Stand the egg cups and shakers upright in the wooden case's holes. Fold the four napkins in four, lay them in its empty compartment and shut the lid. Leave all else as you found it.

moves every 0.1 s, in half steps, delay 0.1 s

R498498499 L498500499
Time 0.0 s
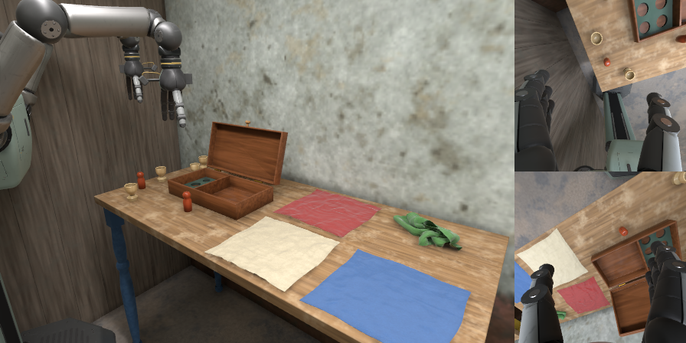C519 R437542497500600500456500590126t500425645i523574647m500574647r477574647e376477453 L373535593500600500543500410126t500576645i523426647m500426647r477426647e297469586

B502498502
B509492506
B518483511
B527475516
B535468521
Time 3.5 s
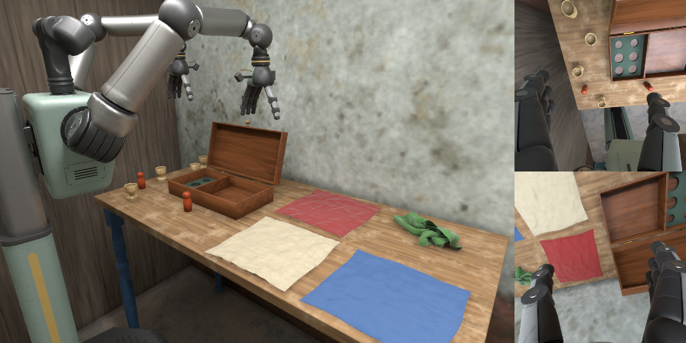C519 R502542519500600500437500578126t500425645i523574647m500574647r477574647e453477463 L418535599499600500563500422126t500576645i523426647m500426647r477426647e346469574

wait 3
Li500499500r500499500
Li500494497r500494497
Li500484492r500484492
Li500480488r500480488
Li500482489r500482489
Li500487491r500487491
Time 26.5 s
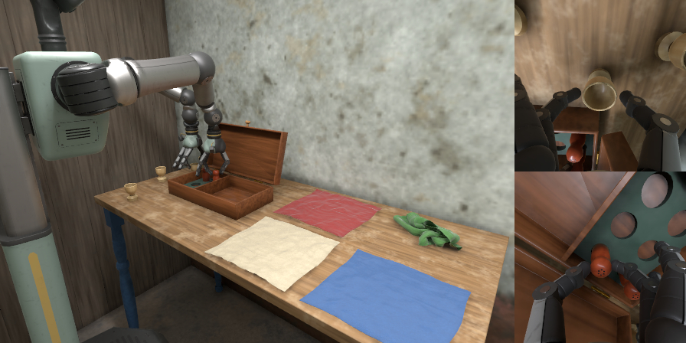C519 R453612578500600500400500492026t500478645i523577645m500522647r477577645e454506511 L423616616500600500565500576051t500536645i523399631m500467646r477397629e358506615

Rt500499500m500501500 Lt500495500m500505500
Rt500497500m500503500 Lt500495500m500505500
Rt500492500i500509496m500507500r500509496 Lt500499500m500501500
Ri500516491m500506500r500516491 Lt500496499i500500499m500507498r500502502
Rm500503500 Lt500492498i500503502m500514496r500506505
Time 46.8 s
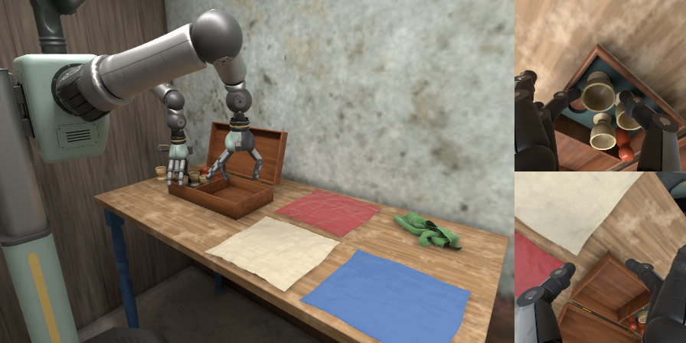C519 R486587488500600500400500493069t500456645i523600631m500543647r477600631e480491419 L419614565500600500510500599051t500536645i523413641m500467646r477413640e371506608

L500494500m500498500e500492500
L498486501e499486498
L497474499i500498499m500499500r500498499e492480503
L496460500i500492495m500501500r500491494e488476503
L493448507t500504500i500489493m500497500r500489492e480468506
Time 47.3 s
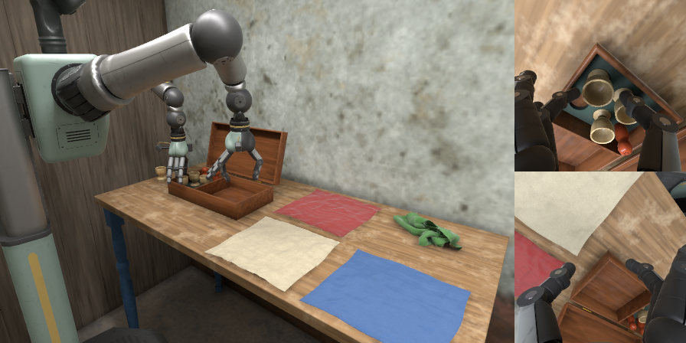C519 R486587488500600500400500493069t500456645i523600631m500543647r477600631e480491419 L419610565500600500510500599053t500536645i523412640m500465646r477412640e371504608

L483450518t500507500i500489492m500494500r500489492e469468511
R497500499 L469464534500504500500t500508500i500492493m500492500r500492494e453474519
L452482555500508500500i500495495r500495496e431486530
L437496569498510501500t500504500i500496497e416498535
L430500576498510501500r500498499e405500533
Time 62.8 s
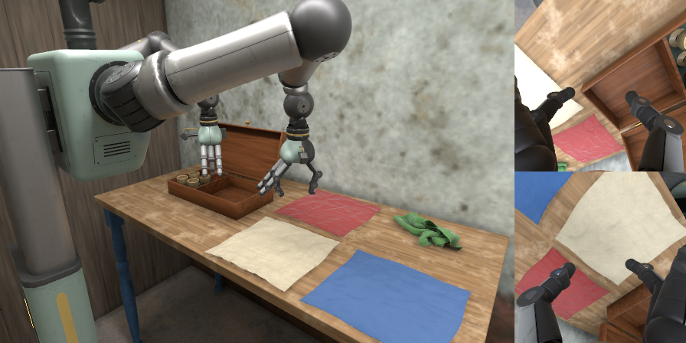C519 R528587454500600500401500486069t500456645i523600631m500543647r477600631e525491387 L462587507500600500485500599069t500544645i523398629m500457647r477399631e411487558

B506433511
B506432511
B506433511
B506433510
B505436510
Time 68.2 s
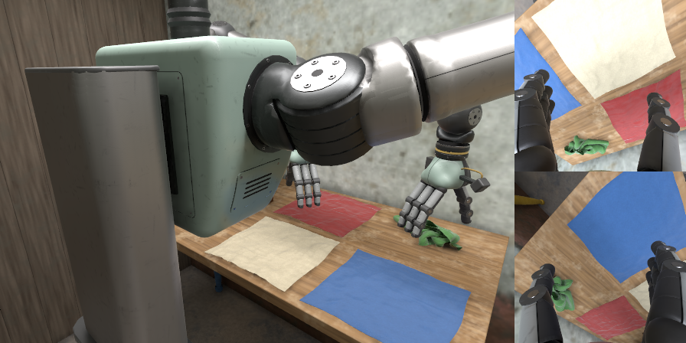C519 R598587408500600500403500476126t500425645i523574647m500574647r477574647e604491339 L526587454500600500475500597126t500576645i523426646m500426647r477426646e473487497

R481502506500496500500t500509500i500492500m500492500r500492500 L490504504500506500500t500492500i500509500m500508500r500509500
R466506513500492500500t500510500i500490500m500490500r500490500 L482508507500512500500t500490500i500510500m500510500r500510500
R452510521500488500500t500510499i500490499m500490499r500490499 L475512511500516500500t500490500i500510500m500510499r500510500
R437516528500484500500t500508499i500490499m500490499r500490499 L466518513500522500500t500491500i500510500m500510500r500510500
R424518534500480500500t500506500i500490500m500490500r500490500 L462522517500528500500t500493500i500511500m500510500r500511500
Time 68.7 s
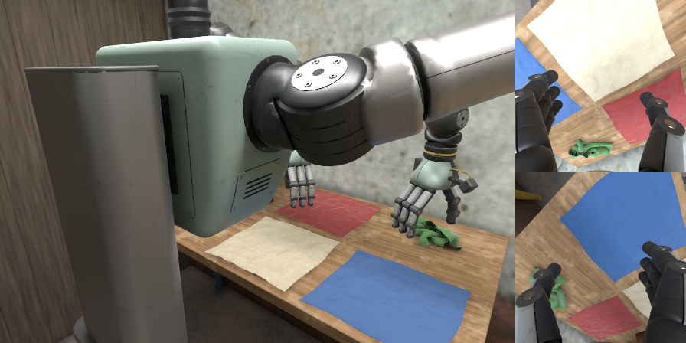C519 R592588411500600500404500470108t500436645i523562647m500561647r477562647e605490344 L523588456500600500483500599109t500565645i523438647m500438647r477439647e471488499

R415520537500478500500t500505500i500490500m500490500r500490500e495490576 L456526520500532500500t500494499i500511500m500511500r500511500
R414520538500478500500t500506500i500489500m500489500r500489500e491490582 L455526521500532500500t500494499i500511500m500511500r500512500
R412520536500478500500t500508500i500488500m500488500r500488500e487498586 L455526521500532500500t500493500i500511500m500511500r500512500
R412522536501476502500t500509500i500488500m500488500r500488500e483502587 L456526520500534500500t500492500i500512500m500511500r500512500
R409522539501476502500t500509500i500488500m500488500r500488500 L455528521500534500500t500491500i500512500m500511500r500511500
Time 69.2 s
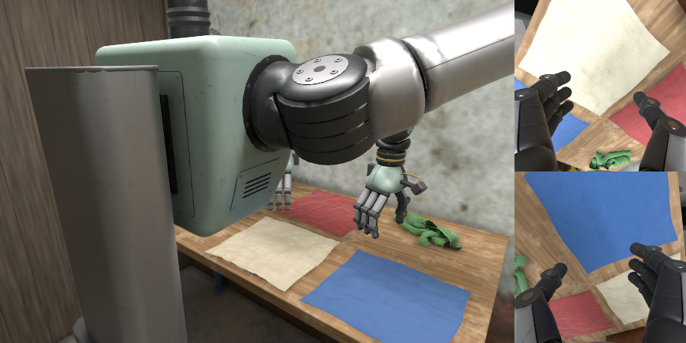C519 R570594421500600499412500452083t500445645i523546646m500546647r477546646e603489365 L513595461500600500512500599083t500555645i523454647m500454647r477456647e462491504

R414520538500478500500t500509500i500495500m500495500r500495500 L455526521500532500500t500490500i500505500m500510500r500505500
R412522539500478500500t500510500i500495500m500495500r500495500 L455528521500532500500t500490500i500505500m500505500r500504500
R414522538501476502500t500510500i500497500m500497500r500497500 L455526521500534500500t500490500m500503500
R417520535501478502500t500510500i500497500m500497500r500497500 L456526520500534500500t500490500i500503500e464512510
R421522534503480500500t500501500 L458526518500532500500t500499500m500503500r500502500e463510509
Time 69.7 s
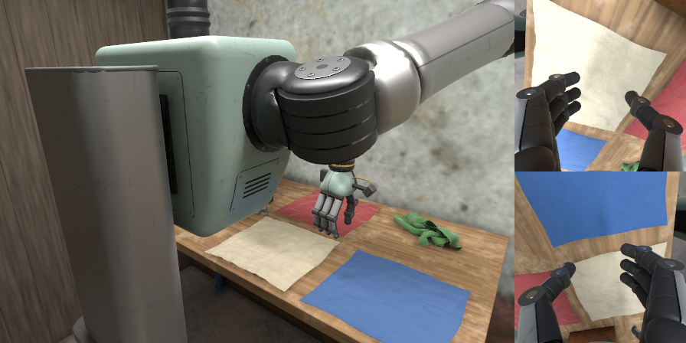C519 R547600432500600499425500434060t500457645i523535647m500535647r477535647e594492390 L501603467500600500542500591060t500543645i523465647m500466647r477466647e451495509

R433532526502482499500t500504499i500496500m500496500r500496500 L463528516500532500500t500496499i500504499m500504499r500504499
R452540518500486500500i500499500m500499500r500499500e465526554 L469530513500528500500t500498500i500501500m500501500r500501500
R474548510i500499500m500499500r500499500e481530535 L477536510501518502500i500501500r500501500e481536511
R491552502t500506499i500498499m500498499r500498499 L484542506501508502500t500494499i500502500m500502500r500502500e482554513
R499554498t500502500i500501500m500501500r500501500 L493546501t500497500i500499500m500499500r500499500
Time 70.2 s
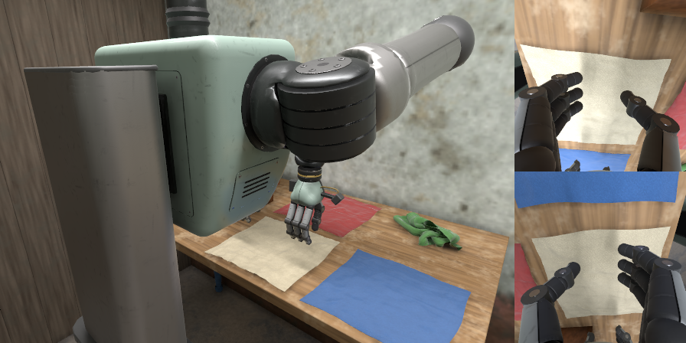C519 R531610439500600499435500424051t500463645i523532647m500532647r477532647e584498407 L492611472500600500564500577052t500537645i523468647m500468647r477468646e443501511

R500550497 L496544498
R500536497 L499532498502500499500
R500522497 L499520498
L500510497
R499502498
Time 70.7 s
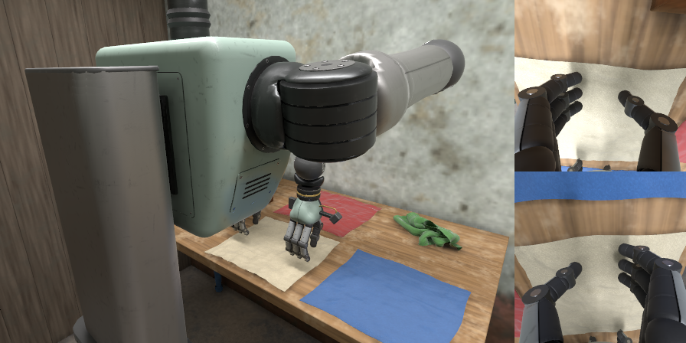C519 R531621439500600500435500424050t500465645i523533647m500533647r477533647e583507410 L491621472500600500565500576049t500534645i523467646m500467647r477467646e443510513

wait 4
L500498497
hold
hold
R500500497
hold
hold
R500504497 L500504497
R500508497 L500510497
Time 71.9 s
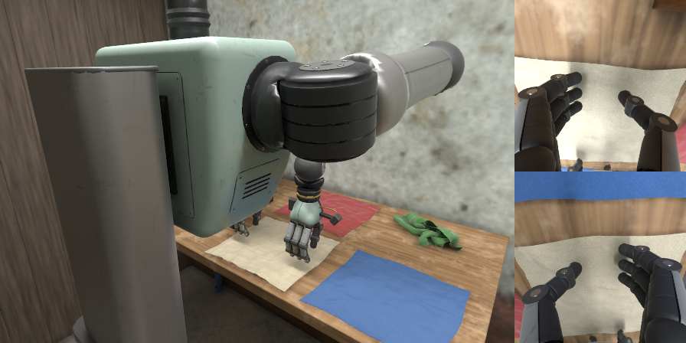C519 R531622439500600500435500424050t500465645i523533647m500533647r477533647e584507410 L491622472500600500565500576049t500534645i523467646m500467647r477467646e443511513

R502512499 L500512500
R502512499 L500512500
R500512497501498502500 L499512498
R500514497 L499514498
R500512497 L499512498
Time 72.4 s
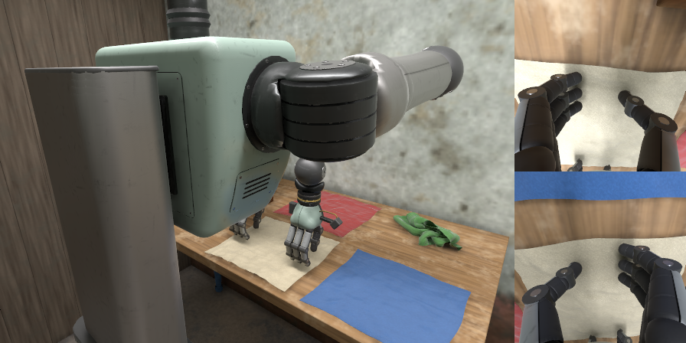C519 R532625439500600500435500424050t500465645i523533647m500533647r477533647e584510410 L491625472500600500565500576049t500534645i523467646m500467647r477467646e444513513

R499510498 L499510498
R499506498
L500502497
hold
hold
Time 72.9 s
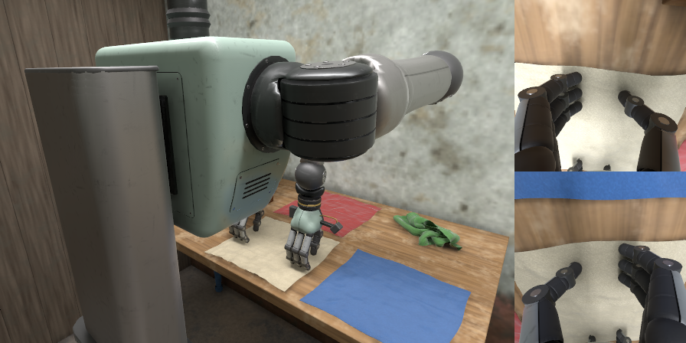C519 R532627438500600500436500424050t500465645i523533647m500533647r477533647e584512410 L491627472500600500565500576049t500534645i523467646m500467647r477467646e444515513

R499502498 L499502498
R499504498 L499504498
hold
hold
R500502500t500501500i500498500m500498500r500498500 L500502500t500498500i500501500m500502500r500501500
Rt500502500i500499500r500499500 L500504500t500497500
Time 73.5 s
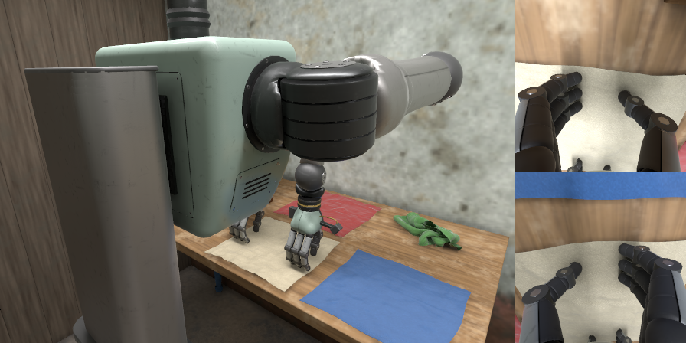C519 R532628438499600500435500424050t500465645i523533647m500533647r477533647e584512410 L491628472500600500565500576049t500534645i523467646m500467647r477467646e445515513

R500502497t500509498i500495499m500495499r500495499 L499504498500500500500t500491498i500505499m500505499r500504499
Rt500502500i500497500m500497500r500497500 Lt500497500i500503500m500503500r500502500
Rt500503500i500498500m500498500 Lt500496499
Rt500509499i500495500m500494500r500495500 Lt500494499i500503500m500504500r500504500
Rt500514497i500492499m500492499r500492499 Lt500492499i500504500
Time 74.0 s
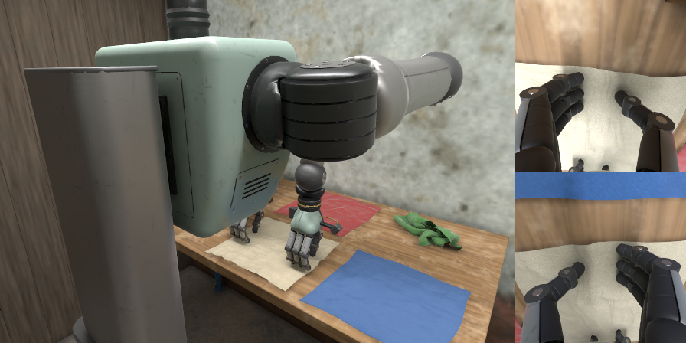C519 R532628438499600500435500424042t500470644i523530646m500530646r477529646e584512410 L491628472500600499565501576041t500529644i523470646m500470646r477470646e445515513

Rt500513497i500492499m500492499 L500502500t500492499i500505500m500505500r500505500
Rt500508498i500494499m500493499r500494499 Lt500492498i500506499m500506499r500505499
Rt500503500 Lt500493499i500505500r500505500
Rt500499501i500499500m500499500r500499500 Lt500496499i500504500m500504500r500504500
Rt500495503i500501502m500501501r500501501 Lt500497500i500504500m500504500r500504500
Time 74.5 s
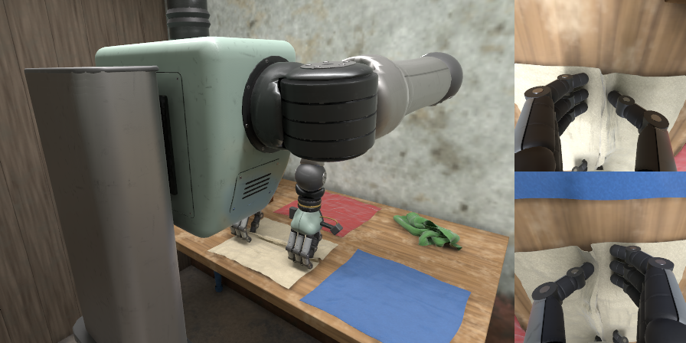C519 R532628438499600500435500424020t500482642i523521645m500520645r477521645e584512410 L491628472500600499565501576024t500518643i523476645m500477645r477476645e445515513

Rt500493503m500503501r500502501
Rt500496502m500501501r500501501 Lt500497500i500503500m500503500r500503500
Rt500499501 Lt500497500i500503500m500503500r500503500
Rt500504499i500499500m500498500r500498500
Rt500507498i500498499m500497499r500496499 Lt500500501
Rt500508498i500497499m500496499r500496499 Lt500500501
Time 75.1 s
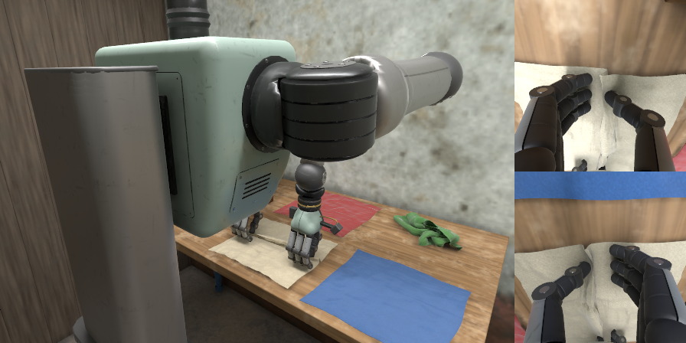C519 R532628438500600500435500424025t500478644i523521646m500521646r477522646e584512410 L491628472500600500565500576016t500515642i523481645m500481645r477481645e445515513

Rt500510497i500495499m500495499r500495499 Lr500501501
Rt500510497i500494499m500494499r500495499 Lt500498499i500502500m500502500r500502500
Rt500511496i500493499m500493498r500493498 Lt500494498i500504500m500504500r500504500
Rt500510496i500493498m500493498r500493498 Lt500491496i500506499m500506499r500506499
Rt500507498i500495499r500494499 Lt500488495i500507498m500507498r500508498
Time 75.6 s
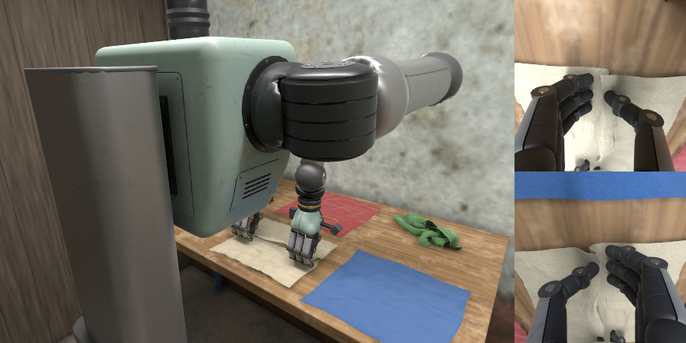C519 R532628438500600500435500424008t500489641i523516645m500515645r477516645e584512410 L491628472500600500565500576014t500514643i523482645m500483645r477482645e445515513

Rt500506498i500495499m500495499r500495499 Lt500489495i500507498m500507498r500508498
Rt500508497i500495499m500493498r500495499 Lt500490496i500507498m500507498r500507498
Rt500508496i500495499m500492498r500495499 Li500506499m500506499r500505499
Rt500507497i500496499m500493498r500496499 Lt500494498r500504499
Rt500507497m500492498r500497499 Lt500510507i500494504m500498503r500495504
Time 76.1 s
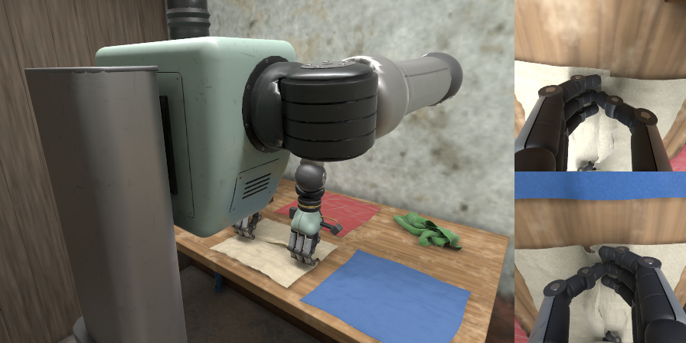C519 R532628438500600500435500424000t500498639i523507643m500511644r477506643e584512410 L491628472500600500565500576000t500502638i523493643m500489644r477493643e445515513

Ri500498500r500498500 Lt500507507i500497504m500501502r500497504
Ri500498500m500491497r500498500 Lt500505505i500499503m500502501r500499503
Rt500507497i500498500m500490497r500498500 Lt500500502i500503501m500503501r500503501
Ri500498500r500498500 Lt500498501i500504500m500504500r500504500
Ri500498500m500489497r500498500 Lt500497501i500505500m500505500r500505500
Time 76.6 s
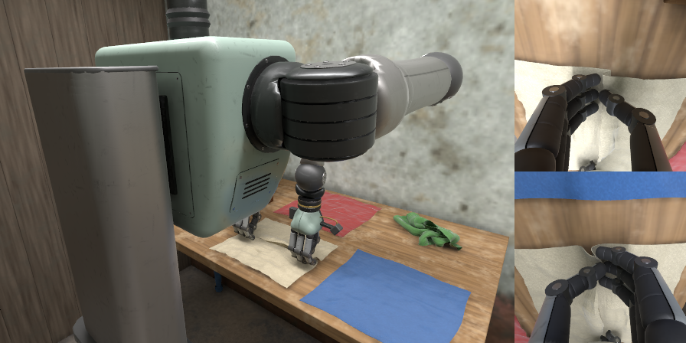C519 R532628438500600500435500424000t500499639i523504643m500511645r477503643e584512410 L491628472500600500565500576000t500507644i523491646m500490646r477492646e445515513

Rt500508497i500498500 Lt500497501i500505500m500505500r500505500
Rt500508496m500488496r500498500 Lt500496501i500505500m500506500r500505500
Rt500509496i500498500 Li500504500m500507499
Rt500509495r500498499 Lt500498499i500501500m500506499r500501500
Ri500498499m500487495 Lt500489495i500505498m500509496r500505498
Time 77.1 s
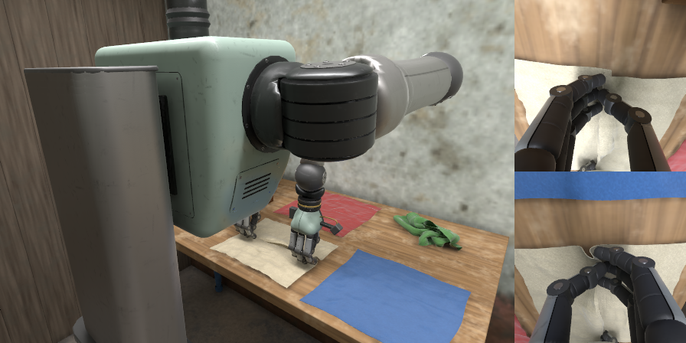C519 R532628438500600500435500424000t500500640i523501643m500511646r477501643e584512410 L491627472500600500565500576000t500505646i523498647m500492648r477499647e444515513

Rt500509495 Lt500482490i500508496m500513494r500508496
R499500498r500499500 L497504497t500477487i500511495m500516493r500511495
R499494498i500499500m500487496 L497500497i500508496
R499488498 L497494497t500480488i500504498r500504498
R500484500t500509495i500499500m500486495r500499500 L497486497
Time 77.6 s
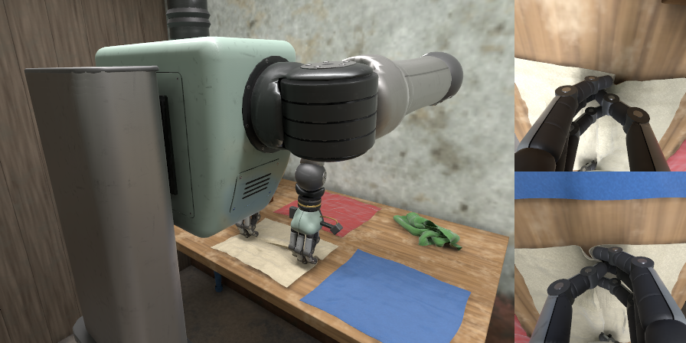C519 R532628438499600500435500424000t500501640i523500642m500512647r477499642e584512410 L491627473500600500565500576000t500501644i523508642m500490649r477509642e444515513

R499480498i500499500 L500482497
R500480497r500499500e497480500 L500480497
R500482497t500509495i500499500m500485495 L500482497
R499486498r500499500 L499484498
R499490498t500510495i500499500m500485494 L499488498
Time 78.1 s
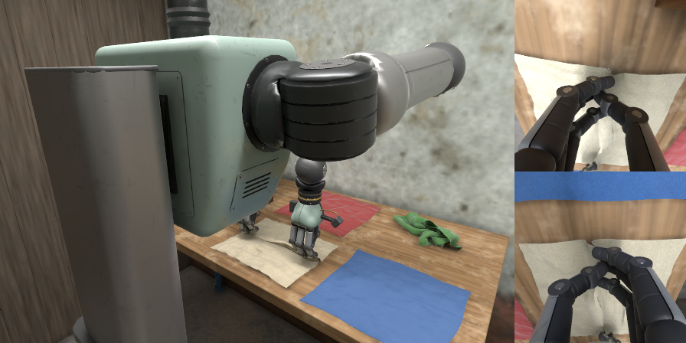C519 R532623438500600500435500424000t500501640i523499642m500512647r477498642e584507409 L491623472500600500565500576000t500499644i523509642m500489649r477510641e444512513

R500494497m500485494r500499500
Ri500499500m500484494 L502498499t500506501i500487505m500507497r500486505
Rt500510494i500499500r500499500 Lt500507501
Rt500507497i500501501m500486495r500501501 Lm500506498
Rt500501499i500504502m500489496r500504502 Lt500503500
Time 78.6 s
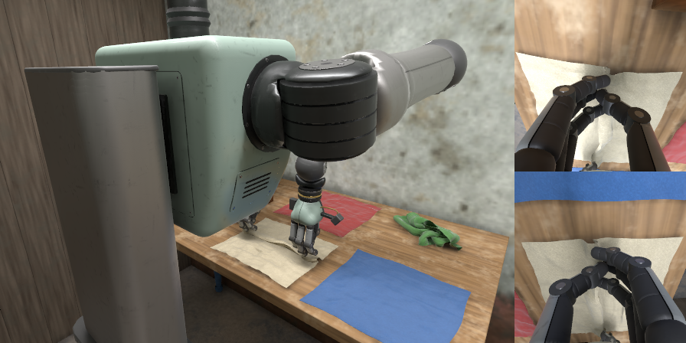C519 R532622438499600500435500424000t500501640i523498642m500512648r477497642e584507409 L491622472500600500565500576000t500503645i523504644m500489649r477504644e443511513

Rt500495502i500507503m500493498r500507503 Lt500499499i500499500m500504498r500499500
Rt500494502i500506503m500494498r500506503 Lt500497499i500501500m500504498r500501500
Lt500497498m500504498
hold
hold
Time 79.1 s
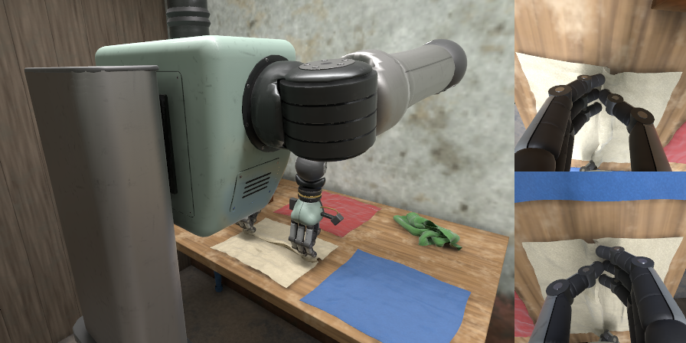C519 R532622438500600500435500424000t500496643i523504646m500510648r477504646e584507409 L491622472500600500565500576000t500506645i523497646m500492648r477497646e443511513

Lt500497499
hold
Rt500499501i500501500m500497499r500501500 Lt500498499i500499500r500499500
Rt500488503i500512502m500508501r500512502 Lt500510502i500488502m500493501r500488502
Rt500473503i500524502m500523501r500523502 Lt500526502i500474502m500478501r500477502
Rt500462501i500536500m500528500r500536500 Lt500536500i500463500m500466499r500465500
Rm500528498
Rt500479499m500517498r500520499 Lt500521498i500481498m500481498
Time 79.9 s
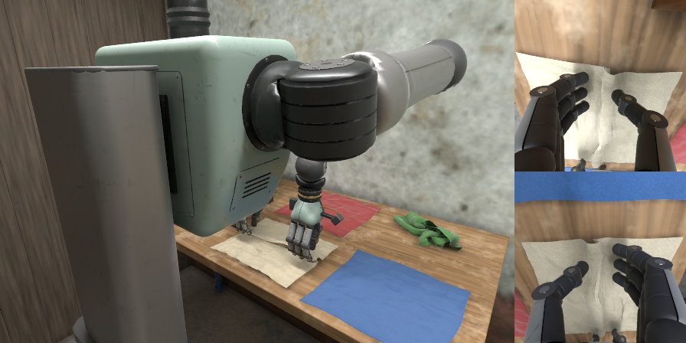C519 R532622438500600500435500424044t500469646i523531648m500531649r477530648e584507409 L491622472500600500565500576044t500531646i523470648m500469648r477472648e443511513

Ri500508499m500510499 Li500491499r500489499
Rt500495500
Ri500502500m500501500 Lm500499500
Lt500501500
hold
Lr500499500
hold
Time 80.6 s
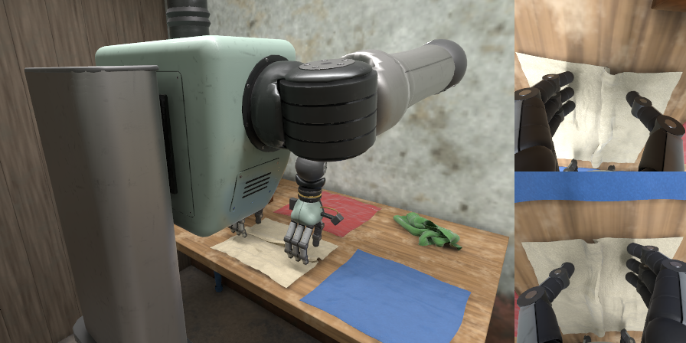C519 R532622438500600500435500424072t500454645i523544647m500544647r477544647e584507409 L491622472500600500565500576072t500546645i523457647m500456647r477456646e443511513

hold
R499504498 L499504498
R499508498 L500508500
R499512498 L500512500
R499514498498500501500 L502512499
R500514497 L502514499498500501500
R500512497 L500514500
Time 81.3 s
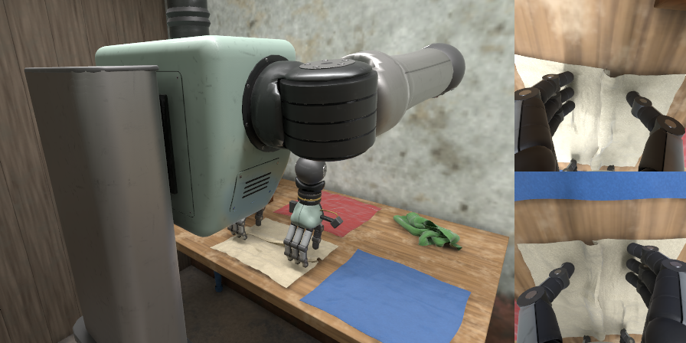C519 R532624439499600500435499424072t500454645i523544647m500544647r477544647e584509410 L491624473500600500565500576072t500546645i523457647m500456647r477456646e444513513

R497512497 L500512500
R496514498 L500512500
R499514498 L500512500
R500510500500502500500 L500510500
R500506497
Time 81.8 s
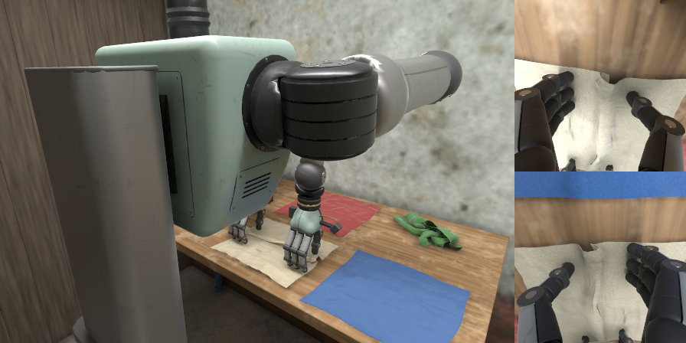C519 R531628438499600499435499424072t500455645i523544647m500544647r477544647e584512410 L491628473499600499565501576072t500546645i523457647m500456647r477456646e444515513

R500504497497500500500t500499500
Li500499500
R500504497498500501500
Rt500501500i500498500m500499500r500499500 Lt500498500i500501500m500502500r500502500
Rt500503500 Lt500497500m500501500
